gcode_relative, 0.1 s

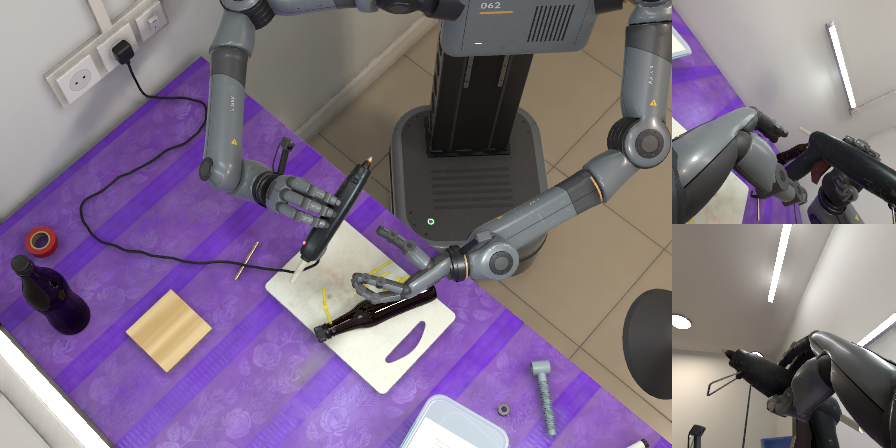R 487 -357 315, 47 88 4, 34 -22 91, 42, tips 17 16 124, 26 75 125, 6 75 125, -15 75 121. L 543 -294 223, -45 -88 16, -88 47 10, 80, tips 17 2 124, 28 -93 127, 6 -96 124, -17 -96 121. Camera 1124 -325 1641, -42 -2 -91, 2 100 -3

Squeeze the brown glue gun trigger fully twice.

T1 G91 G1 X-0.1 Y0.1 Z0.8 A0.2 B-0.5 C0.4 S27.7
T2 G91 G1 X-3.5 Y-7.3 Z1.8 A-0.4 B0.6 C-0.7 S78.4
T2 M100 (thumb) 0.0 5.0 -1.0
T2 M100 (middle) 0.0 -1.0 0.0
